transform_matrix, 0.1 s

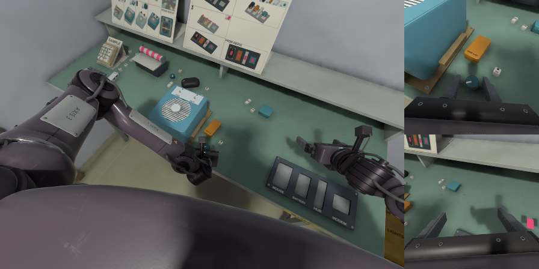R 480 -294 179, 76 12 -65, 15 -99 0, 110. L 449 79 17, 76 5 -64, 7 -100 0, 46. Base. Camera 119 15 702, 49 12 -86, 24 -97 0
right matrix: 0.638 0.150 0.755 0.480 0.095 -0.989 0.116 -0.294 0.764 -0.002 -0.645 0.179; gripper: 0.110
left matrix: 0.643 0.069 0.763 0.449 0.044 -0.998 0.054 0.079 0.764 -0.001 -0.645 0.017; gripper: 0.046
base: 0.000 0.000 0.000

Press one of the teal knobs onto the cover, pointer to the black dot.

left matrix: 0.644 0.069 0.762 0.449 0.044 -0.998 0.053 0.079 0.764 -0.001 -0.645 0.018; gripper: 0.006
